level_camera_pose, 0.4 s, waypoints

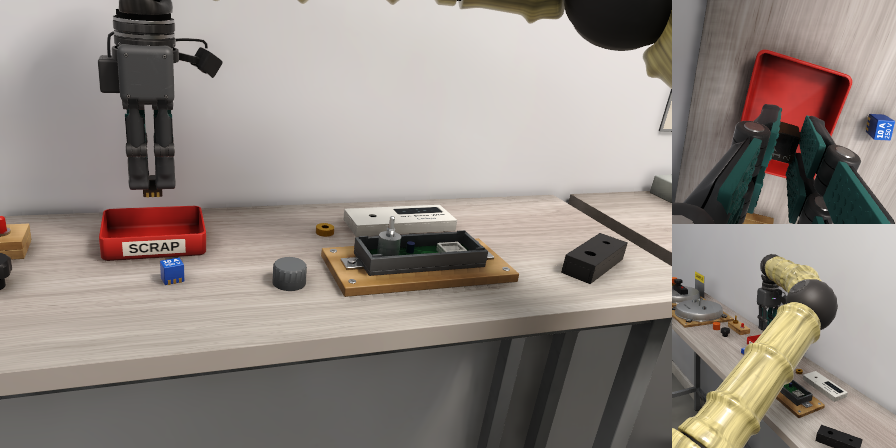R -202 239 665, 0 100 0, 28 0 -96, 17. Camera 1183, 3 40 91, 100 -7 0
R450560416500600500528500404017

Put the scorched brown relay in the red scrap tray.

R450564415500600500528500404000
